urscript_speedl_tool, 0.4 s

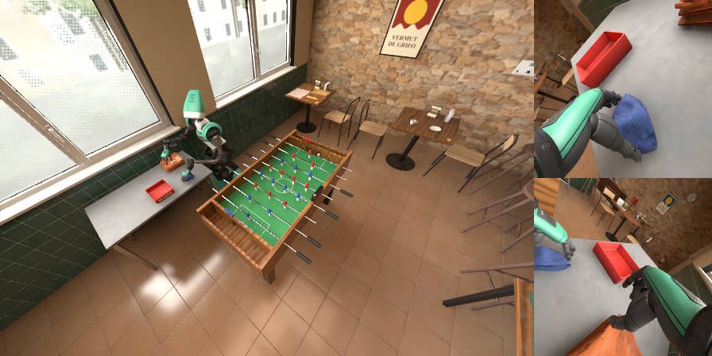R -1155 1281 1443, -3 98 -21, -14 -21 -97, 41, tips 15 8 124, 15 85 126, 6 44 74, -10 40 66, -21 39 59. L -954 1417 1316, -1 100 -1, 82 1 57, 96, tips 15 12 123, 21 -106 124, 4 -106 126, -13 -107 121, -28 -105 102. Base. Camera 1436, -4 74 67, 100 6 0

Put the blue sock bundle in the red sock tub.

speedl(in_tool([0.000, 0.000, 0.000, 0.00, 0.00, 0.00]), a=5) # right
rq_move(145) # right
set_thumb([0.000, 0.000, 0.000]) # right
set_index([0.000, 0.000, 0.000]) # right
set_middle([0.000, 0.000, 0.000]) # right
set_ring([0.000, 0.000, 0.000]) # right
set_little([0.000, 0.000, 0.000]) # right
speedl(in_tool([0.000, -0.002, 0.000, 0.00, 0.00, 0.00]), a=5) # left
rq_move(26) # left
set_thumb([0.000, -0.023, 0.003]) # left
set_index([0.000, 0.036, 0.003]) # left
set_middle([0.000, 0.024, -0.001]) # left
set_ring([0.000, 0.026, 0.000]) # left
set_little([0.001, 0.019, 0.010]) # left
set_base([0.000, 0.000, 0.000])
